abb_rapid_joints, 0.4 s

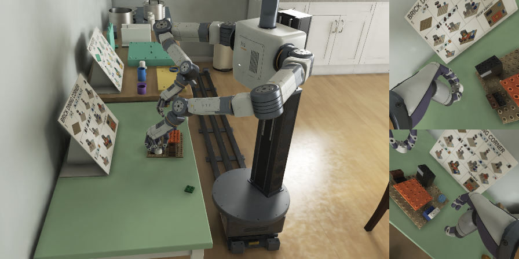R joints 85 52 -111 135 33 -82 109, 436 -175 98, 1 5 -100, 97 -23 0, 55, tips 15 12 125, 23 82 126, 6 82 125, -10 40 66, -22 39 59. L joints 88 28 -107 91 58 -44 52, 619 45 94, 0 -1 -100, -88 47 0, 24, tips 15 -25 124, 24 -63 126, 6 -64 125, -10 -43 56, -22 -42 51. Torso joints 647. Base. Camera 1144 1086 918, -47 -70 -53, -84 55 3
T_ROB_R: MoveAbsJ [85.4,51.8,-111.1,135.3,32.9,-81.7,108.6], vmax, fine, tool0;
T_ROB_R: g_MoveTo 54.6;
T_ROB_R: Set_thumb [14.9,12.3,124.7];
T_ROB_R: Set_index [23.4,81.9,125.6];
T_ROB_R: Set_middle [6.2,81.9,125.4];
T_ROB_R: Set_ring [-10.1,40.1,65.8];
T_ROB_R: Set_little [-21.7,39.4,59.5];
T_ROB_L: MoveAbsJ [87.6,28.4,-106.9,90.6,58.0,-44.0,51.5], vmax, fine, tool0;
T_ROB_L: g_MoveTo 23.8;
T_ROB_L: Set_thumb [15.1,-24.9,124.4];
T_ROB_L: Set_index [23.8,-63.1,126.0];
T_ROB_L: Set_middle [6.2,-64.4,125.0];
T_ROB_L: Set_ring [-10.0,-43.2,55.7];
T_ROB_L: Set_little [-22.0,-41.6,50.6];
Set_torso [646.6];
Set_base [0.0,0.0,0.0];

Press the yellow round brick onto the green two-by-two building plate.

T_ROB_R: MoveAbsJ [87.1,79.3,-119.7,140.1,24.2,-57.4,82.3], vmax, fine, tool0;
T_ROB_R: g_MoveTo 47.4;
T_ROB_R: Set_thumb [15.4,13.0,124.3];
T_ROB_R: Set_index [23.5,81.2,125.6];
T_ROB_R: Set_middle [6.1,80.6,124.9];
T_ROB_R: Set_ring [-10.1,40.2,65.9];
T_ROB_R: Set_little [-21.2,39.4,59.9];
T_ROB_L: MoveAbsJ [86.2,24.3,-104.5,104.5,47.6,-55.8,68.3], vmax, fine, tool0;
T_ROB_L: g_MoveTo 8.8;
T_ROB_L: Set_thumb [17.4,-50.6,116.5];
T_ROB_L: Set_index [20.9,-49.2,121.7];
T_ROB_L: Set_middle [5.6,-53.6,120.2];
T_ROB_L: Set_ring [-10.1,-43.4,55.6];
T_ROB_L: Set_little [-21.5,-41.7,51.0];
Set_torso [649.5];
